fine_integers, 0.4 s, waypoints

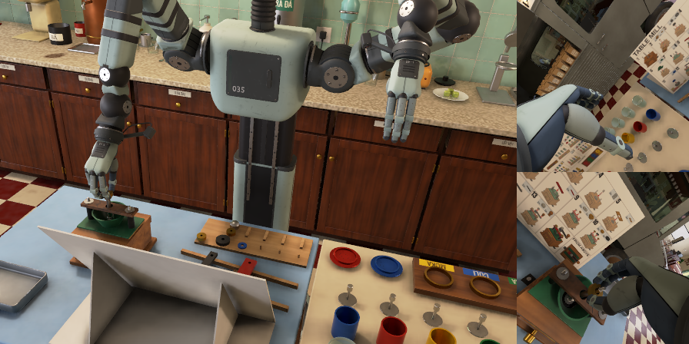R 465 -249 184, 0 0 -100, 100 -1 0, 17, tips 13 23 104, 21 52 105, 5 54 105, -8 34 51. L 438 344 445, 0 0 -100, -100 0 0, 81, tips 13 10 103, 18 -89 104, 3 -89 105, -11 -90 102. Base. Camera 1241 282 776, -84 -19 -51, -25 97 6
46492,-24925,18416,-22289,-22050,-5,1732,1294,2281,10411,2052,5167,10508,477,5378,10494,-835,3397,5078,43846,34357,44467,22203,-22201,-11,8060,1262,1029,10332,1774,-8898,10427,337,-8947,10526,-1056,-9014,10208,0,0,0

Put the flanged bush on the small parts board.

44417,-22056,22475,-21156,-23149,25,229,1360,3230,10223,1931,4662,10429,497,4767,10308,-834,3497,4824,43794,34341,44480,22213,-22213,-24,8060,1261,1029,10332,1774,-8898,10427,337,-8947,10526,-1056,-9014,10208,-2,-4,-4
